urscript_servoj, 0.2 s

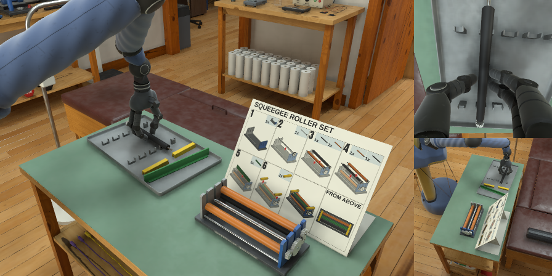R joints -42 131 21 110 -54 18 -6, 686 -493 838, 0 0 -100, -82 57 0, 24, tips 0 -24 177, 15 23 178, -15 23 178. Torso joints 558. Base. Camera -484 -975 1548, 84 18 -51, 20 -98 -1
servoj([-0.7252, 2.2916, 0.3631, 1.9254, -0.9379, 0.3164, -0.1093])
rq_move(215)
set_thumb([0.000, -0.024, 0.177])
set_index([0.015, 0.023, 0.178])
set_middle([-0.015, 0.023, 0.178])
set_torso([0.558])
set_base([0.000, 0.000, 0.0000])

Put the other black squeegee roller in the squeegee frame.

servoj([-0.7265, 2.2893, 0.3636, 1.9293, -0.9342, 0.3101, -0.1067])
set_index([0.015, 0.022, 0.178])
set_middle([-0.015, 0.022, 0.178])
set_base([0.000, 0.000, 0.0004])
